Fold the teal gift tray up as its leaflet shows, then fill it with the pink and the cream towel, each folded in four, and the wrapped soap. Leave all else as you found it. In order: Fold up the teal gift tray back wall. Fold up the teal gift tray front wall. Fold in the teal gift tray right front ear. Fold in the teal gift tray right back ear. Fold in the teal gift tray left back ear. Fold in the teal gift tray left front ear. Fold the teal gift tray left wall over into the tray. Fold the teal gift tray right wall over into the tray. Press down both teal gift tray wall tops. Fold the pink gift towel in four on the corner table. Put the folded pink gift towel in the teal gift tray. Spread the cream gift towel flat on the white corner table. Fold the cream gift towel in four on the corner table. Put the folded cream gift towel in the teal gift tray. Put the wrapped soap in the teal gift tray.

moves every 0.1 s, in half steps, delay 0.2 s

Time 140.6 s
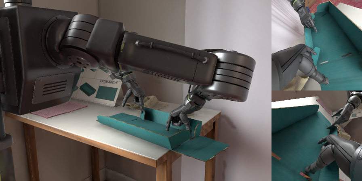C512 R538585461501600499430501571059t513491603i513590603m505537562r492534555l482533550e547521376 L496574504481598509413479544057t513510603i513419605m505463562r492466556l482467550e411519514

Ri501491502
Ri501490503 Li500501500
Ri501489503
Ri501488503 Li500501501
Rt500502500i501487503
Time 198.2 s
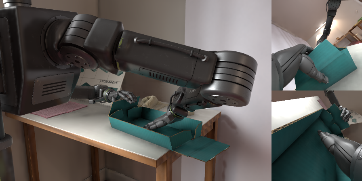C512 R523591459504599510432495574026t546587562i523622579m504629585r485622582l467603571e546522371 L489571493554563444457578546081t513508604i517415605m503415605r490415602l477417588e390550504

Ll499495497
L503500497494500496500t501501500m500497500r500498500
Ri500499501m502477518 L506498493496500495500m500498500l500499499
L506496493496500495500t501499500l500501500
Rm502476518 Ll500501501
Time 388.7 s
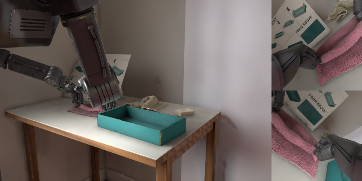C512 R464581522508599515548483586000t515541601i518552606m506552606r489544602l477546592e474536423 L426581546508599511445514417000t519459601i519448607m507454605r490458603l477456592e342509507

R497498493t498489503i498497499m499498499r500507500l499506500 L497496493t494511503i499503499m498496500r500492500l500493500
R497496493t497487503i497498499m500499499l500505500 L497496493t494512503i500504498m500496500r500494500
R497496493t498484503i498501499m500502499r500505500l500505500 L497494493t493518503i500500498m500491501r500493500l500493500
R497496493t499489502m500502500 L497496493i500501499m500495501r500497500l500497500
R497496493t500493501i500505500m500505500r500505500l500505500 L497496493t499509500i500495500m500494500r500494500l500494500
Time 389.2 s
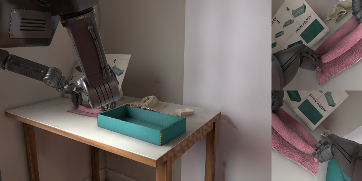C512 R464581521508599515549483586007t513532603i518551605m503551606r489550602l477552592e474536422 L425581545508599511445514417004t515466603i518449606m503451605r490451602l476450591e341509507

R497496493t500499500m500503500 L497496493t501501500i500497501m500498500r500497500l500496500
R497496493t501498500i501505501m500505500r500505500l500505500 L497496493t501502500i500494501m500496500r500494500l501494500
R499496492t500500499i501502500m500502500r500502500l500502500 L497496493t501501500i500496500r500497500
R499496492t500496500i500505500m500505500r500505500l500505500 L497496493t501504500i500494500m500495500r500495500l500495500
R499496492t500498500i500501500m500501500r500502500l500502500 L499494492t500501500i500498500m500499500r500499500l500499500
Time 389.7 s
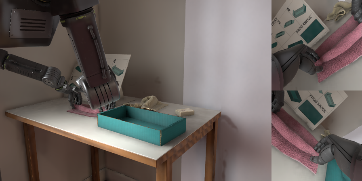C512 R463581520508599515549483586022t512522605i517556605m503556605r489557602l477558592e474537421 L424581544508599511445514417021t512478605i518445606m503444605r490444602l477442592e340509506

R497496493t500494500i500505500m500505500r500505500l500506500 L499494492t500505500i500495500m500495500r500495500l500495500
R497496493i500504500m500504500
hold
L498498496
hold
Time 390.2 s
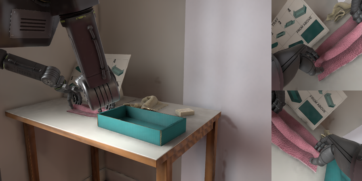C512 R462580519508599515548483586032t512517605i518561605m503561605r489562602l477564592e474537420 L424580543508599511445514417031t512482605i518439605m503438605r489438602l477436592e339509506

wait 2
R502500499498500501500 L502500499499500503500
R502502499493498505500 L503502501495500504500
R503504501490498507500 L503504503492500506500
R503506503486496508500 L503506503490500507500
R503508503484496509500 L506508504488500508500
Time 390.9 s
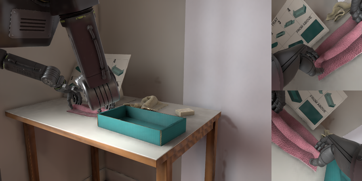C512 R462580519508599514549484586036t512515604i518563605m503563605r489564602l477566592e474537421 L424580543507599511445513417035t512485605i518437605m503436605r489436602l477435592e339509506

R503508503484496509500 L506508504488500508500
R503508501484498509500 L504508505488500508500
R501504502487498506500 L503504503492500506500
R500504500491498504500 L501504502493500505500
L502500499
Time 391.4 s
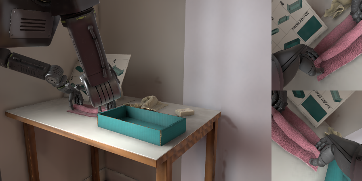C512 R463582519502600505547495588036t512515604i518563605m503563605r489564602l477566592e475535424 L424582544503600503445504417035t512485605i518437605m503436605r489436602l477435592e342508509

hold
Rt500503500i500498500m500498500r501498500l500499500 Lt500498500i500502500m500502500r500502500l500502500
Rt501508499i500497500r501494500l500494500 Lt501493499i500503500r500506500l500506500
Rt500502500i500498500r500498500l500500499 Lt500498500i500502500m500502500r500502500l500502500
Rt501507499i500496500m500498500r500496500l500496500
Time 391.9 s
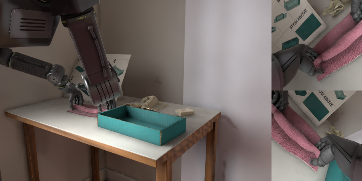C512 R462583519500600500546501589036t512515604i518563605m503563605r489564602l477566592e475535426 L425582544500600500445500417035t512484605i518437605m503437605r489436602l477435592e344508509

Rt500500501i500497500m500497500r500499500l500499500 Lt500499500i500503500m500503500r500501500l500501500
Rt500503500m500499500r500496500l500494500 Lt500496500m500501500r500505500l500505500
Rt501513497i500492498m500496499r500496500l500494500 Lt501484496i499509498m500504499
Rt500499500i500499500m500499500r500501500l500500499 Lt500497500i500503500m500502500r500502500l500502500
Rt499498501i500499501m500498501r500500499l500500499 Lm500502500
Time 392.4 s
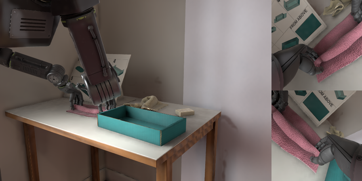C512 R462583519500600500546501589026t513521604i518559605m503560605r490558602l477560592e475535426 L425583544500600500445500417027t513480604i518441605m503440605r489441603l477440592e344508509

Rt499498501i500501501m500500501r500497500l500497500 Lt500501501i500501500r500503500l500503500
Rt500510498i500495499m500498500 Lt501487496i500507498m500504499r500504500l500504500
Rt500499500i500499500r500501500l500501500 Lt500502500i500499500m500502500r500499500l500499500
Rt500498501i500498500m500497500r500499500l499500500 Lt499503502i500500501r500500499l501500500
Rt500501500i500498500m500499500r500496500l500496500 Lt500501500i500500501r500503500l500503500
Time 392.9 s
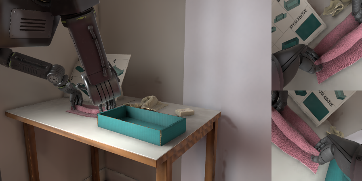C512 R462583519500600500546501589017t513527604i518555605m503557605r490554602l477556592e475535426 L425583544500600499445500417014t513471603i518447604m503443605r489446603l477444592e344508509

Rt501513496i500493498m500497499 Lt502482493i499509497m500504498r500504500
Rt500499500i500499500m500498500r500501500l500501500 Lt500502500i500501500m500503500r500499500l500499500
Rt500497501i500499500m500498500r500500499l500500501 Lt499505502i500500501m500501501r500501500l500501500
Rt500501500i500499500r500497500l500497500 Lt499509503i500497501m500502501l500501500
Rt502520492i500490496m500495498 Lt501487496i500507498m500503499r500504500l500504500
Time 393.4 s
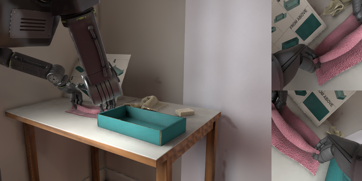C512 R462583519500600500546501589007t513532603i518551605m503554605r490551602l477553592e475535426 L425583544500600499445500417005t514466602i517449604m503447604r489448602l477446592e344508509

Rt504532482i499483492m500491496r500497500 Lt504469485i499516493m500508497r500504500l500504500
Rt505532479i499481491m501490496r500498500l500498500 Lt506462476i499521490m500510495
Rt506532477i499480490m501491496 Lt506466475i500522489m501510495r500502500l500502500
Rt506532477i500479490r500499500 Lt506466475r500502500l500502500
Rt506532477i499477489m500490496r500499500l500499500 Lt506466475i499523488m501510496
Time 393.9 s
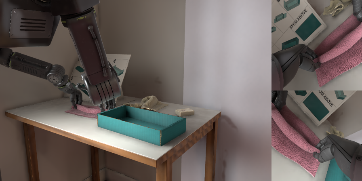C512 R462583519500600500546501589000t513537601i516549604m503549603r490548602l477550592e475535426 L425583544500600499445500417001t513464602i517451604m503451604r489452602l477450592e344508509

Rr500498500l500498500 Li499524488r500502500l500502500
Rt506530477i498475488m500489495 Lm500511496
Rt506531476m501489495r500498500l500498500 Lt506465474i499525487m500512495r500502500
Rm501489495 Ll501501500
R502498499i498474487r500498500l500498500 Li498526487
R503492503m501488495 L503492501r500501500l500501500
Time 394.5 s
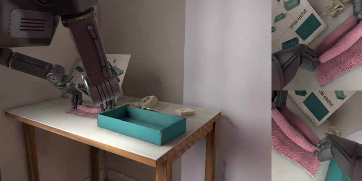C512 R462583519500600500546501589000t514541600i518550605m503549604r490545602l477547592e475535426 L425583544500600499445500417000t513462602i518451605m503451604r489455602l476453592e344508509

R507484506 L505484507m502512495l500501500
R509480509495498502500t506532476i498473486 L508478512497500503500t507465473r500501500l500501500
R509478511489498505500r500499500 L510478513492502508500i498527486l500501500
R508480512482496508500m501488494l500499500 L509480511485502511500t507464473m501512494
R508484512479494512500t506532475 L509486509479504516500r500501500l500501500
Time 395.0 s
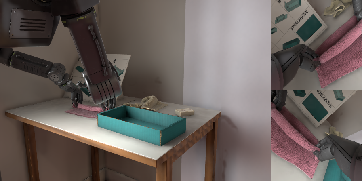C512 R463581520500600499546501589000t514541600i518550606m503548604r490544602l477545592e475534427 L425581545500600499445499417000t513462602i518451605m503452604r489456603l477455592e344507510

R505488511475492513500e518468547 L509488509477504517500e534478528
R506490508473492514500e527462551 L508490508475504518500
R505492507473492512500i498471485e531456554 L508490508475504518500
R507492506473492512500e526454554 L507492506475504518500
R506494504473492512500e522452554 L504492505475504518500
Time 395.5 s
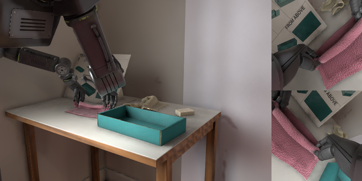C512 R464578523492598482541519589000t514542601i518551606m501547604r490543602l477544592e477529435 L426578547489598485444481419000t513462602i518451605m501453604r489457603l477456592e349504515

R504494505473492512500r500499500e515450553 L505494502475504518500
R503496503473494512500e510450552 L503496501477504517500
R503496503474494511500 L504498500479504516500
R503498501480496509500e501458541 L503498501482504513500
R502498499486496508500 L504498498486504508500
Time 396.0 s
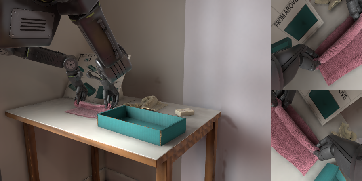C512 R465578523486592463534539585000t514542601i518551606m501547604r490542602l477544592e482520445 L427577548477592469445461426000t513462602i518451605m502453604r489457603l477456592e357502518

Ri498471485
L501496497
hold
R499498498500500500500l500499500
hold
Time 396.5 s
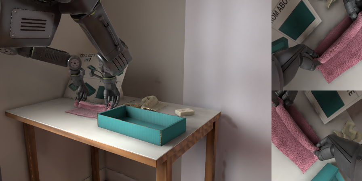C512 R465577523483588456531547583000t514542601i518550606m501547604r490542602l477544592e482515450 L427577548472588463446453430000t513462602i518451605m502453604r489457603l477456592e362502519

R501498497
R499498494 L498498496
R498498490e508496499 L496498491
R494496485e514496496 L494498485
R493496484e516496497 L493498484
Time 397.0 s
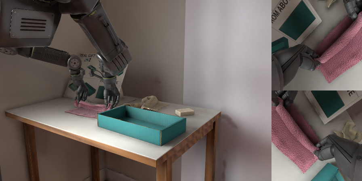C512 R465577523483588456531547582000t514542601i518550606m501547604r490542602l477543592e482515450 L427577548472588463446453430000t513462602i518451605m502453604r489457603l477456592e362501519

R493496484t505528479i498474487m503490496r500501500l500502500e515498495 L493496484t506467477i498524488m502509496r500499500l500499500
R494496487t501512493i499486494m502498499r500507500l499506500e514496498 L494496487t502484491i499512494m502502498r500494500l499494501
R495496489t499493502i499497498m501503501r500508500l499508500e513494501 L495494489t500504501i499501499m501497501r500492500l500492500
R498494490t498479504i499507499m501511501r500515500l499513500e512492501 L494496492t499517502i499491500m501489501r500485500l499488500
R500494491t498470504i498513499m501518501r500517500l500514500e512492501 L494494492t499526502i499484500m501482501r500483500l501484500
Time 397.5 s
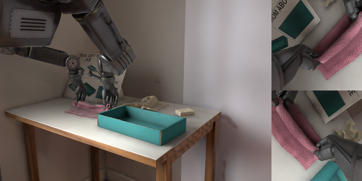C512 R463577521483588456531547583000t515542601i519551606m503548604r490546602l477547592e485515449 L426577546472588463446453430000t513462602i519450605m502452604r489454602l476452592e359501518

R499494492t499468501i499519499m501519500l501515500e512492501 L496494491t500527501i499480500m501480500l500486500
R498494490t500485500i500511500m500511500r500510500l500511500e512492503 L496494491t500514500i500489500m501489500r500490500l500489499
R498494490t500496500m500503500r500506500l500507500e512490503 L497494493t500504500i500497500m500497500l500494499
Rt500503500i500499500e512490503 L497494493
R499494492i500499500 L497494493
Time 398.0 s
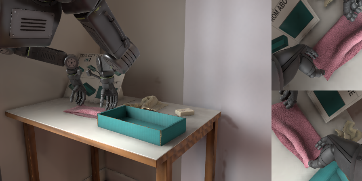C512 R463576520483588456531547583048t513508604i517568605m503568605r490564602l477566592e488514449 L425576544472588463446453430046t513490604i517431605m504431605r489435602l476434592e358501518

R498494490e511490504 L497496493t500499500
R498494490e512488503 L495494493
R498496490e512486503 L496494491
R499496492e511488504 L496494491
R499494492e511488504 L496494491
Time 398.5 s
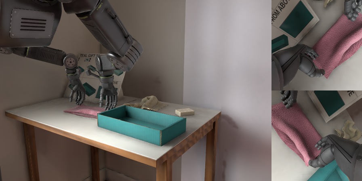C512 R463575518483588456531547582044t513511604i517568605m503568605r490568602l476569592e491512449 L424575543472588463446453430044t513489604i517432605m503432605r489432603l476431591e357500518

R499494492e511488504 L497496493
R499494492e508490503 L497496493
hold
hold
hold
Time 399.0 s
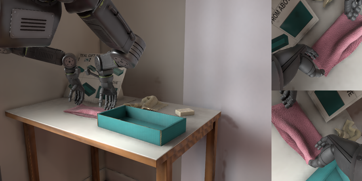C512 R462575517483588456531547583044t513511604i517568605m503568605r490568602l476569592e493510449 L423575542472588463446453430044t513489604i517432605m503432605r489432603l476431591e355500518

hold
R501498497502498499500 L500494500
R499496498m500501500r500501500l500501500e505492502 L498490501
R499490498505494498500e512486503 L495482504
R497486499510492498500t500499500i500501500r500501500l500501500e519482503 L493476505
R496480500514486496500e525476502 L491470510
R494476501516484497500t500498500i500502500m500502500r500502500l500501500e529472500 L489466514
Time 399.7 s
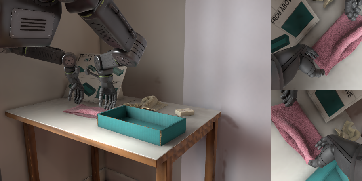C512 R462574517484589457530546584045t513511604i517568605m503568605r489569602l476570592e494508449 L423573543472588463446453430044t513489604i517432605m503432605r489432603l476431591e355499518

R492472501520480496500e528476499 L486466517505498498500
R490474502522476495500t500498500i500502500m500502500r500502500l500502500e526482495 L484468518509496496500
R489478505524474496500 L482474519512496492500
R487486506523470497500t500498500m500501500 L482476519514496492500
R486490508521468497500i500501500 L483476521515496489500
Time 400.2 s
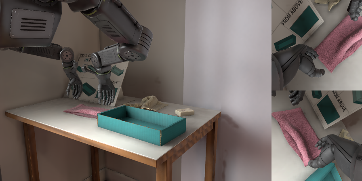C512 R461570518491594466521535591048t513509604i517570605m503570605r489571602l476572592e500504449 L420568546473589464446455429044t513489604i517432605m503432605r489432603l476431591e351496519

R486494508517466499500m500501500r500501500l501501500 L483476521517496488500
R484496509514464502500 L483478521517496488500
R485498511512464503500t500499500i500501500m500501500r500501500 L481480522515496489500
R483498512512464503500 L482482523515496489500
R484498514512464503500t500499500i500501500m500501500r500501500l500501500 L480482524516496491500
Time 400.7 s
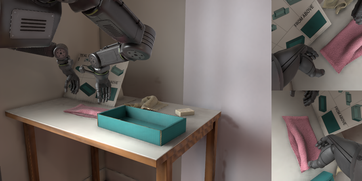C512 R458568521499598478498522598052t513507604i518571605m503572605r489572602l477574592e502503447 L417563551481595474445468423044t513489604i517432605m503432605r489432603l476431591e345494518

R482498513512464503500 L480484524516496491500
R482498513512464503500t500499500i500501500m500501500r500501500 L478486525516496491500
R482498513512464503500 L478490525515496489500
R482498514512464503500t500499500i500501500m500501500r500501500 L481490526515496489500
R482498514512464503500t500499500 L483494525515496489500
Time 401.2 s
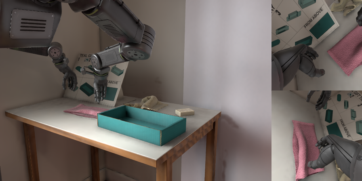C512 R455568524502599485476515596053t513506604i518572605m503573605r489573602l477575592e502503448 L413561556487598482446478419044t513489604i517432605m503432605r489432603l476431591e339492516

R482500514512464503500 L486494522512498492500
R484502514510462502500e487490515 L489498514508498494500
R484504514508462503500 L491498510507498497500
R484508514506462504500 L495498504
R484512514506462504500
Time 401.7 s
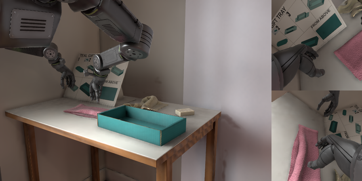C512 R451569527502600494452507588055t513505604i518573605m503573605r489574602l477575592e501503449 L410560562494599491446489416044t513489604i517432605m503432605r489432603l476431591e335491514

R484516514503462503500
R484520514503462503500
R485522511503466503500
R487522510503470503500
R491518509503474503500
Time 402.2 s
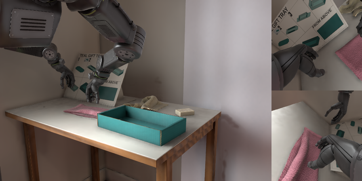C512 R448572531501600497429503570055t513505604i518573605m503573605r489574602l477575592e495503453 L410560563495600493447491416044t513489604i517432605m503432605r489432603l476431591e334491514

R492516506503478501500
R495510502503484501500
R496506502503490501500
hold
hold
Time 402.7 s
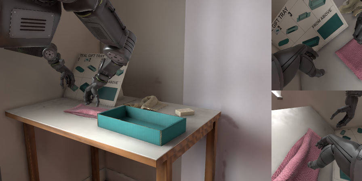C512 R446576533500600499419501558055t513505604i518573605m503573605r489574602l477575592e487506455 L410560563495600493447491416044t513489604i517432605m503432605r489432603l476431591e334491514

hold
hold
R501502497
R501504497
R502510499
R502514499
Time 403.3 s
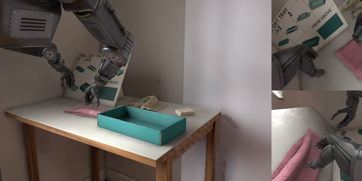C512 R446576534500600500418500557055t513505604i518573605m503573605r489574602l477575592e485506455 L410560563495600493447491416044t513489604i517432605m503432605r489432603l476431591e334491514

R502516499
R502518499
R501520497
R501520497
R501520497
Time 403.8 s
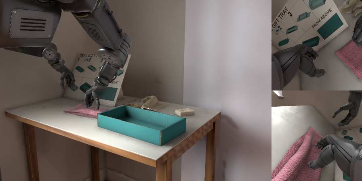C512 R446579534500600500418500557055t513505604i518573605m503573605r489574602l477575592e482507456 L410560563495600493447491416044t513489604i517432605m503432605r489432603l476431591e334491514

R502518499
R501514497
R501510497
R500508496i500501500
hold
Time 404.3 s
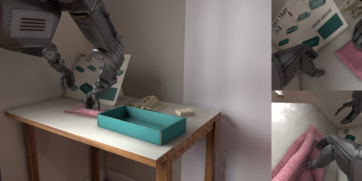C512 R446583534500600500418500557055t513505604i518573605m503573605r489574602l477575592e477508457 L410560563495600493447491416044t513489604i517432605m503432605r489432603l476431591e334491514

hold
Rt500504500i500497500m500499500r500495500l500496500
Rt500512500i500493500m500497500r500493500l500494500
Rt501520499i500490500m500495500
Rt501518498i500490500m500495500r500496500l499497499
Rt501517497i500489499m500493500r500495500l499496499
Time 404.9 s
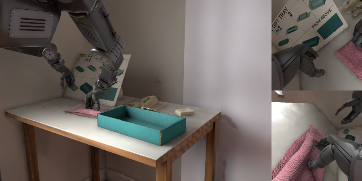C512 R446583535499600500418500557052t513507604i518571605m503572605r489570602l478570593e476508457 L410560562495600493447491416044t513489604i517432605m503432605r489432603l476431591e335491514

Rt500508498m500493500r500493500l500493500
Rt500503500m500496500r500495500l500496500
Rt500494501i500500501m500500501r500501500l500501500
Rt499488502i500505501m500504501r500505500l500506500
Rt499486502i500507501r500506500l500507500
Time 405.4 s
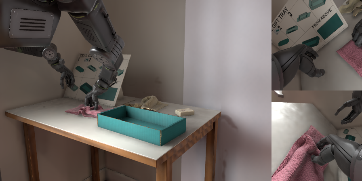C512 R446584535499600500418499557024t513526602i518561604m504563604r489562602l477562592e476508457 L410560563495600493447491416044t513489604i517432605m503432605r489432603l476431591e334491514

Rt500487501i500507500m500505501r500505500
Rt500489501i500507500r500504500
Rt500491500i500507500m500504501r500503500
Rt500493500
Rt501500500i500501500m500501500r500499500l500499500
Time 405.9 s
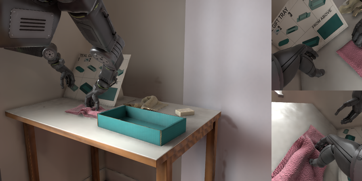C512 R446583535499600500418499557041t512513604i518566605m504566605r489568602l477570592e476508457 L410559562495600493447491416044t513489604i517432605m503432605r489432603l476431591e335491514

Rt501512499i500495500m500498500r500493500l500493500
Rt502524496i500489499m500495499
Rt503533491i500483497m500491499
Rt504534486i500479495m500489498r500496500l500497500
Rt502517493i500486497m500491499r500494500l500495500
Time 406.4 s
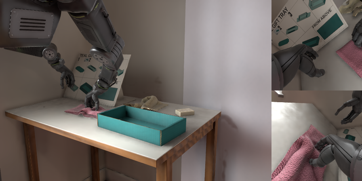C512 R446583535500600500418500557033t513519603i518564605m504565604r489564602l477564592e476508457 L410560562495600493447491416044t513489604i517432605m503432605r489432603l476431591e335491514

Rt500504500i499492499m500495500r500493500l500494500
Rt500501500i499493499r500496500
Rt499493503i500498500m500500501r500501500l500501500
R504504494t499485504i500504501m500504501r500505500l500505500
Rt498483504i500506501m500505501r500505500l500506500
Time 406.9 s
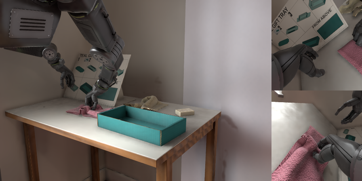C512 R446584535499600500418499557008t514536600i517556604m504557604r489556602l477557592e476508457 L410559562495600493447491416044t513489604i517432605m503432605r489432603l476431591e334491514

Rt499483503i500506501m500505501r500505500
Rt499486502i500506501m500505502r500504500
Rt500489501i500506501
Rt500491501i500506501
Rt500503500i501500500m500501500r500495500l500496500
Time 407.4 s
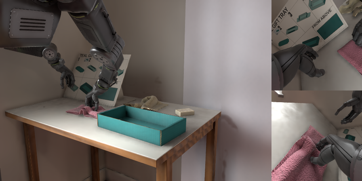C512 R446583535499600500418500557028t513519604i517559605m504560605r489562602l477563592e476508457 L410559562495600493447491416044t513489604i517432605m503432605r489432603l476431591e335491514

Rt501515497i500494499m500498499r500493500l500494500
Rt502526493i500488497m500494498
Rt503531489i499485496m500492498r500496500
Rt504529486i499483495m500491498r500497500l500498500
Rt502518492i500487496m500494499r500497500l500497500
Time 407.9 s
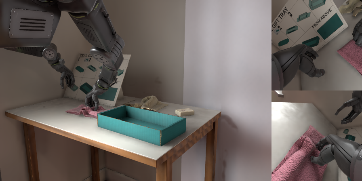C512 R446583535500600500418500557017t513527602i518556604m504559604r489558602l477558592e476508457 L410560562495600493447491416044t513489604i517432605m503432605r489432603l476431591e335491514

Ri500486496m500494499r500496500l500496500
Rt502513494i500487496m500494499r500496500l500496500
Rt502515493i499486496m500493499r500496500
Rt502513494i499487496l500498500
Rt503523487i499481493m500491497r500497500l500498500
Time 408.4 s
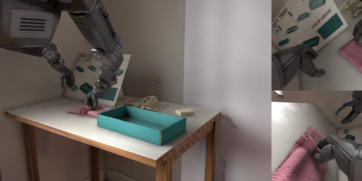C512 R446584535499600500418499557006t514536601i518554604m503554604r489553602l477554592e476508457 L410559562495600493447491416044t513489604i517432605m503432605r489432603l476431591e334491514

Rr500497500
Rt505530480i500477490m501489496l500498500
R504504494499500498500t506532478i501476489m501488495
Rt506532477i500475489r500497499
Rt506533477m501487495l500499500
Ri500474488
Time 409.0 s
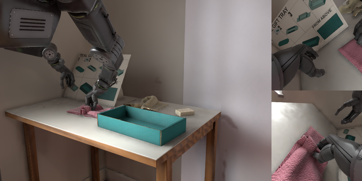C512 R446583535499600500418500557004t513536601i517553605m503553604r489550603l477550592e476508457 L410560562495600493447491416044t513489604i517432605m503432605r489432603l476431591e335491514

Rt506533476m500486494r500497500l500498500
Ri499473488
R502506495
Rt506534475i500472487m502486494r501497499
Rm502486494l499499500
